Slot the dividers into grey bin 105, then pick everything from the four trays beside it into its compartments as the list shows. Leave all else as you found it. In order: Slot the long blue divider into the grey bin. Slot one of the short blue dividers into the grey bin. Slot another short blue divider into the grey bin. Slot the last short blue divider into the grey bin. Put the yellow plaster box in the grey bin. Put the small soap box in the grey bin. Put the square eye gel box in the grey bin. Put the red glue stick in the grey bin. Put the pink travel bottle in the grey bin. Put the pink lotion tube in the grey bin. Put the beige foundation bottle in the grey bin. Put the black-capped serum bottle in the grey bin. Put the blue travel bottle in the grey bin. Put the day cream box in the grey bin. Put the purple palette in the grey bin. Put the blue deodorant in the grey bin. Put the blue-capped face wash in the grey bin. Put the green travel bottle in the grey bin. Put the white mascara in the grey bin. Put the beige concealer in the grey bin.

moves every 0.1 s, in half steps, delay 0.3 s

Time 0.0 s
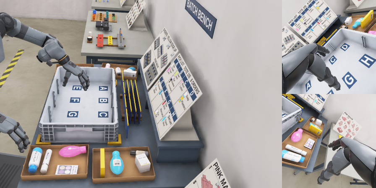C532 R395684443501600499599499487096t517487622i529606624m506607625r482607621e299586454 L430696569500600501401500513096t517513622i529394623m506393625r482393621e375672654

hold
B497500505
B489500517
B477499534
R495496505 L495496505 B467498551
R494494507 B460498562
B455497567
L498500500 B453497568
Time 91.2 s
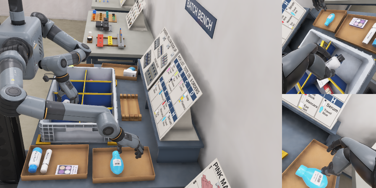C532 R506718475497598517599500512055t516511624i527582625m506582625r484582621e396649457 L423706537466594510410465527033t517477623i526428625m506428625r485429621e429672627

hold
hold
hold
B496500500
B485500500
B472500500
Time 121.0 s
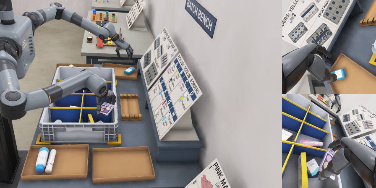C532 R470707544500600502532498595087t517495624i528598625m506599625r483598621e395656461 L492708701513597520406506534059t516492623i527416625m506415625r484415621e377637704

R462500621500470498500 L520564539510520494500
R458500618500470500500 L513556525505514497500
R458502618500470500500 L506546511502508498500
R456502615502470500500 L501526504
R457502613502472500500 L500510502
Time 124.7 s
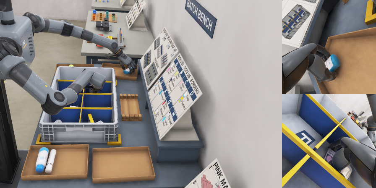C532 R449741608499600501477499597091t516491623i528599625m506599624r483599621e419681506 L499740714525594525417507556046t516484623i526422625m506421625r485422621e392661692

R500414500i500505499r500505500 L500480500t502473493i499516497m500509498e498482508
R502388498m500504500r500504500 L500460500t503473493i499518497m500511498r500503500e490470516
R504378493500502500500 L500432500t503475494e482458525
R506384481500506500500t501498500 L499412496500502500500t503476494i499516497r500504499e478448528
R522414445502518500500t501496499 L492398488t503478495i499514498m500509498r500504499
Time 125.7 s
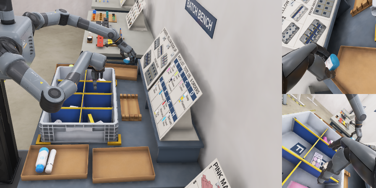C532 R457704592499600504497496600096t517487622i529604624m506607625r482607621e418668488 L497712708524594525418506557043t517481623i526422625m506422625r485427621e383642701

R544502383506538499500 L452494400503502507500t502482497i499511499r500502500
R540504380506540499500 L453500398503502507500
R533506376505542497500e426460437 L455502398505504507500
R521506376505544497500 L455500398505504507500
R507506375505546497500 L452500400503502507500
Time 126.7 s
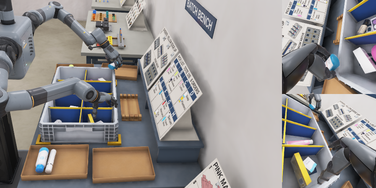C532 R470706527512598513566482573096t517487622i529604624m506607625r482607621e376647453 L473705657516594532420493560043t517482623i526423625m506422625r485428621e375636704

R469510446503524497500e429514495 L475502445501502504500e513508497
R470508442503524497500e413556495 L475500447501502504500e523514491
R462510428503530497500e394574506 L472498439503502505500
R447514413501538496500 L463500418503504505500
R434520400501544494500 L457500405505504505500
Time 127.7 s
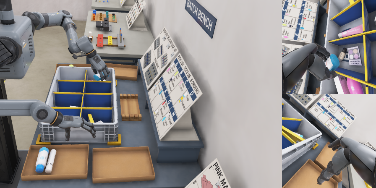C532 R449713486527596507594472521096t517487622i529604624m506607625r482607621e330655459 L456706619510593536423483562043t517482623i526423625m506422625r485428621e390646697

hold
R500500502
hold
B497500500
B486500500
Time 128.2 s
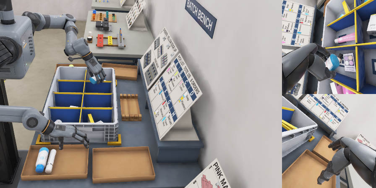C532 R444719480529596504595470512096t517487622i529604624m506607625r482607621e320662466 L452706612508592537424482562043t517482623i526423625m506422625r485428621e396650692

B471500500
B457500500
B447500499
B443500499
B446500499
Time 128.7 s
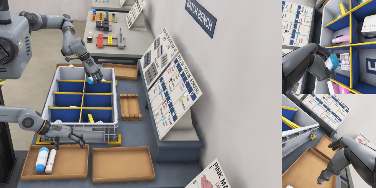C532 R435719479529596504595471512096t517487622i529604624m506607625r482607621e310662465 L442707611508593537424481562043t517482623i526423625m506422625r485428621e385650692

B455500500
B468500500
B483500500
hold
hold
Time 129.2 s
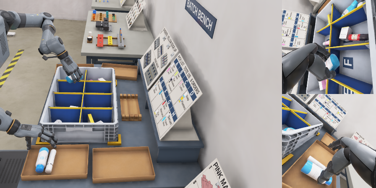C532 R409718477530595504595470512096t517487622i529604624m506607625r482607621e287662463 L417706608509592537424482563043t517482623i526423625m506422625r485428621e362650689

hold
hold
hold
Rt499504502i500497501m500496500r500496500 L498520500t502482497
Rt499510502i499491501m500490500r501491500 L500546500
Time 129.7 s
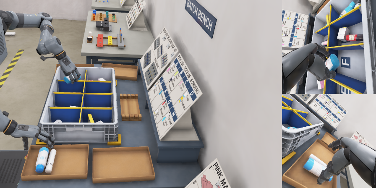C532 R407719477529596504595471512096t517487622i529604624m506607625r482607621e283662463 L415706608508592537424481563043t517482623i526423625m506422625r485428621e358650689

Rt500510501i499489500m500488500r501489499 L500568500
R500502500t500511500i499492499m500488500r501490499 L498582500
R498518500t500511500i500496498m500488500r501489500 L498588500
R496538501500502498500t500505500i499494499m500495500r501494500 L500586500
R496554501t500505500i500496500m500495500r500495500 L500572500
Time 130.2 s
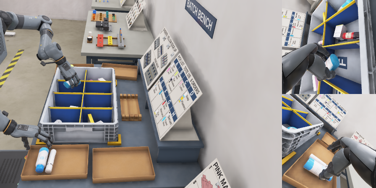C532 R407719477529596504595471512077t517499624i528591626m506594625r483595621e283662463 L415719608508592537424481562043t517481624i526423625m506422625r485427622e357657688

R498560500t500502500i500501500m500499500r500497500 L500556500e498522491
R502554500t500507500i500499500m500498500 L500540500
R504546501t500502500i500498500 L500526500
R506536501t500504500m500498500 L498512500
R504526501t500499500m500499500
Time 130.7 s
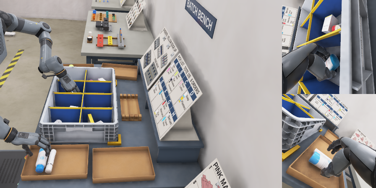C532 R407732477530595504595470511063t517508624i527588625m506587625r484586621e283671467 L415737608508592538424481563043t517481624i526423625m506422625r485427622e356666685

R502514500 L500500500
Lt502483497
hold
Rt500499500
hold
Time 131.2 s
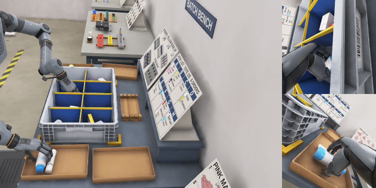C532 R408738477530595504595470511060t517509624i527586625m506586625r484586621e285675468 L414739608508592537424482563043t517481624i526423625m506422625r485427622e356667685

hold
Le492510500
Le474536496
Le461556492
Rm500499500 Le456564486
L502498500e455564480
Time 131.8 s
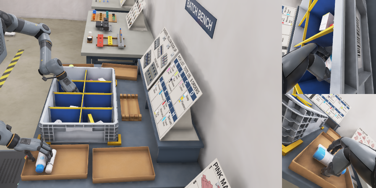C532 R408738477530595504595469511061t517508624i527586625m506586625r484586621e285675468 L414739608508592537424481563043t517481624i526423625m506422625r485428621e355667685

Le455564474
Le451562469
Le456556466
L500500500
hold
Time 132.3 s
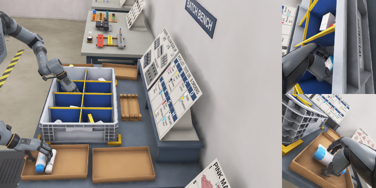C532 R408738477530595504595470511061t517508624i527586625m506586624r484586621e285675468 L415739608508592537424481563043t517481624i526423625m506422625r485428621e341687679

hold
hold
hold
Rt500504500i500497500m500496500r500496500 L500498500t501489498i500506499m500504499r499500500
Rt500510500i499491500m500490500r501491500 L500496500t500497500i500502500m500501500
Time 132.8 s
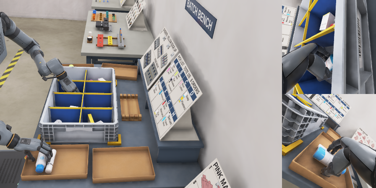C532 R408738477530595504595470511061t517508624i527586625m506586624r484586621e285675468 L414739608508592537424481563043t517481624i526423625m506422625r485428621e338690676

Rt500512500i499489500m500488500r501488500 L500496500t500501500i500499500m500499500r500499500
Rt500511500i499489500m500489501r501489500 L500494500t500501500i500499500m500499500r500498500
Rt500504500i500498500m500501500r500497500 L500484500t500502500i500498500m500498500r500497500
R500498498t501513498i500495499m500500499r500498500 L500470498t500502500i500498500m500497500r500497500
R500478498t502524494i499490498m500496498 L500450498t500508500i501494500m500493500r499491500
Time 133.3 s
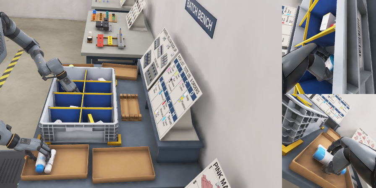C532 R407738477530595504595469511041t517518624i526577625m506576624r485575621e285675468 L414738608508592538424481563046t517483624i526421625m506421625r485427622e338690676

R502450500t502525493i499487497r500496499 L500432500t500512500i501489500m500489500r499487500
R503416503t502527492i499482496m500489498r500495499 L500418502t500515500i501487500m500487500r499485500
R507390504500500502500t502525493 L501412506498498502500t500510500i501492500m500493500r499488499
R526382512499498506500t502524493i499483496m500490498 L504414519496494501500
R548394525498498510500t502523494i499485497m500492498 L508422537495488503500
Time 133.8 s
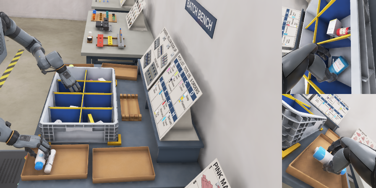C532 R408731477530595504595470511037t517522623i526576625m506576624r485575621e284672467 L415726608508592537424481563066t517493624i527411625m506411625r484414622e341688677

R579428540499496516500t501521495i499487498m500493499 L514446558491482504500
R601462555498494520500t501520496i499488498m500494499 L518470578487476505500
R597482570496494520500t501518496i499489498 L518488588485474505500
R579492589496496520500t501516496i499490498m500495498r500497499e648466477 L513498591485472503500
R551496605496498518500t501516497i499491498 L507500592485472501500
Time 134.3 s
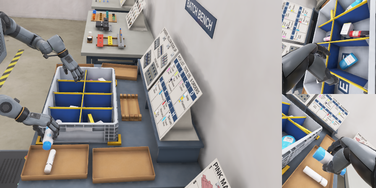C532 R420706483521598504597479513037t517521624i526574625m506574625r485573621e296660455 L416707617503595532419484556078t517501624i528406625m506406625r483405621e343683681

R528496615497498514500t501515497m500496499 L502500593485472501500r500501500
R508498624500496510500t501517496r500498500 L496502593484472501500e440500514
R493498627500496508500t501518496i499490498m500495499 L492502594484472501500
R479498626499498506500t501519496 L484502593484472499500
R473498625499498506500t502519496r500497499 L478500591486472499500
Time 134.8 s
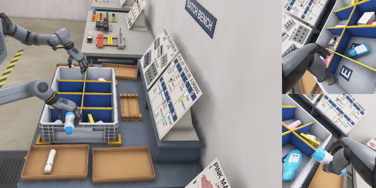C532 R436705512503600500598497517038t517520624i526574625m506574624r485573621e338658452 L418706644494599516406489533078t517501624i528406625m506406625r483406621e325681689

R469498624 L472502590486472499500
R469498624501498504500 L467502587484472497500
R469500622501498506500 L459502585484474497500
R469500622501498506500 L455502582487476495500
R467498622499498506500 L452510578487476495500
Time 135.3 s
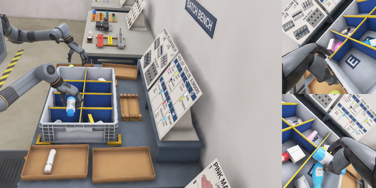C532 R429705546498600500598502518037t517520624i526574625m506574625r485573621e357674466 L412706667494600499401494509078t517501624i528406625m506406625r483406621e307681690

R467498622499498506500e570514591 L453522574487476495500
R469498622499498506500e567504596 L457542564491480496500
R469498622501498506500e555506604 L464560554493484496500
R469500622501498506500 L475570538494488499500
R469500622499498504500 L485570521496492499500
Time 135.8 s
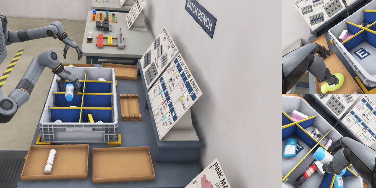C532 R420705579493600498598508520037t517520624i526574625m506574625r485573621e376680490 L401711687500599486401499488078t517501624i528406625m506406625r483406621e289684684

R469498622499498504500 L494558509
R470498620501498506500 L498542502
R468498620501498506500e524466607 L500522498
R467498622501498504500e536432598 L500508500
R470500620501498504500e537410594
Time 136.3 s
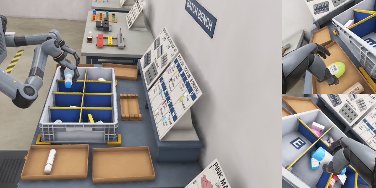C532 R412705612487599497597513521037t517520624i526574625m506574625r485573621e384681521 L397727693502598482402499482078t517501624i528406625m506406625r483406621e285687678

R473504613501500506500e520414596
R479510588501500504500e499448580
R485518560e488482557
R494514529
R500504508
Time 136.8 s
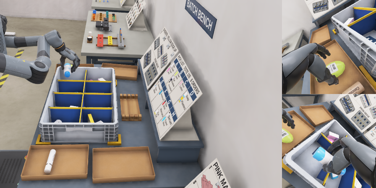C532 R405706640483598496596517522037t517520624i526574625m506574625r485573621e390665543 L397728693502598483402499482078t517501624i528406625m506406625r483406621e285687678

R502500498502500500500
hold
hold
hold
R500524500 L498516498
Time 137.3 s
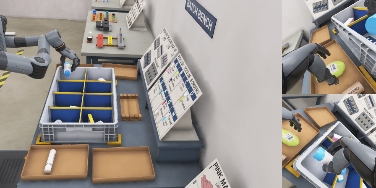C532 R404708646483598497596518522037t517520624i526574625m506574625r485573621e389663550 L397728693502598483402499482078t517501624i528406625m506406625r483406621e285687678

R498554500 L501534496
R498582500e496508501 L501542496
R498596500e501494504 L500538498
R500592500e502486509 L498534498
R498576500e501486515 L500526500
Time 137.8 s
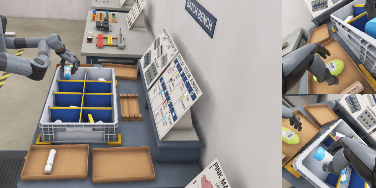C532 R403719646483598496596518522037t517520624i526574625m506574625r485573621e387665550 L397734692502598483402499482078t517501624i528406625m506406625r483406621e285689677

R500552498e500490510 L500512500
R500532498e500492510
R500516498 L498500498
hold
hold
